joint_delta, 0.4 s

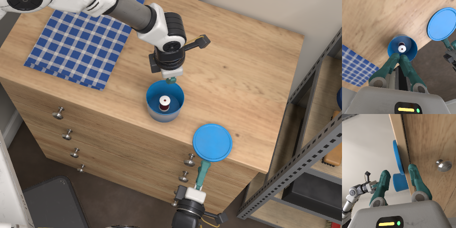R joints 24 110 13 54 -77 -75 102, 554 -139 7, 70 71 0, 0 0 -100, 40. L joints -10 56 3 81 -4 38 0, 552 73 143, 9 -2 -100, -24 -97 0, 0. Torso joints 819. Camera 275 -356 1078, 23 33 -91, 90 -43 7

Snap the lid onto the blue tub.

R484512510472507513510500 L500501500499500501500501
